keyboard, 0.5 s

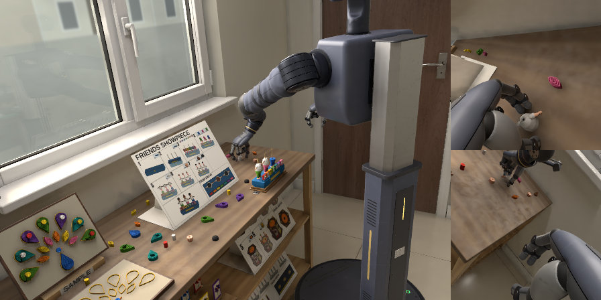R 399 580 1711, 0 100 0, -97 0 23, 37, tips 15 21 124, 24 73 125, 6 73 125, -10 40 66, -21 40 59. L 7 687 1644, 0 100 0, 92 0 38, 44, tips 15 -18 124, 24 -76 125, 6 -77 125, -10 -40 66, -21 -39 59. Base. Camera 1443, -4 36 93, 99 10 0

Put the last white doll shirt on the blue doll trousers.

R> x1 L> x19 thumb 1 -14 -1 index 0 11 0 middle 0 12 -1
